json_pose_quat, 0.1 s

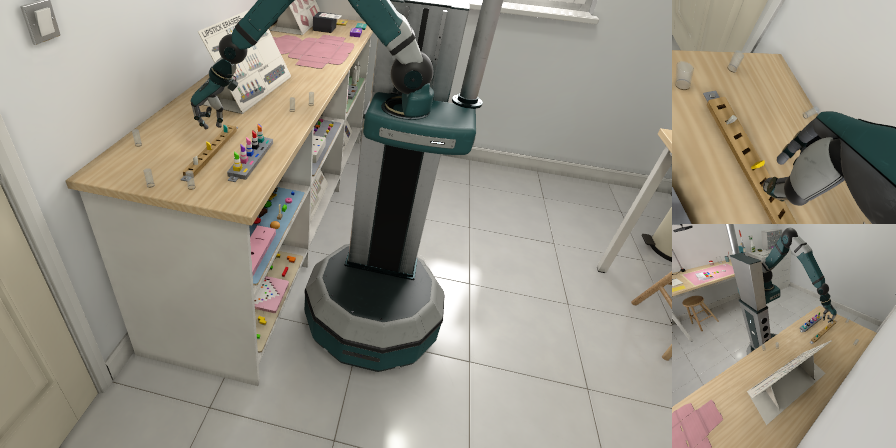R 167 -555 901, -12 13 -98, 30 -94 -16, 12, tips 15 27 125, 15 66 126, 7 44 74. Base. Camera 1305 57 1526, -77 -14 -62, -23 97 6
{"arm": {"position": [0.167, -0.555, 0.901], "rotation": [0.072, -0.984, -0.156, 0.051], "gripper": 0.012, "thumb": [0.015, 0.027, 0.125], "index": [0.015, 0.066, 0.126], "middle": [0.007, 0.044, 0.074]}, "base": [0.000, 0.000, 0.000]}

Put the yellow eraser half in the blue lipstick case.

{"arm": {"position": [0.172, -0.565, 0.893], "rotation": [0.019, -0.999, -0.038, -0.031], "thumb": [0.015, 0.028, 0.125], "index": [0.015, 0.066, 0.125], "middle": [0.006, 0.044, 0.074]}}
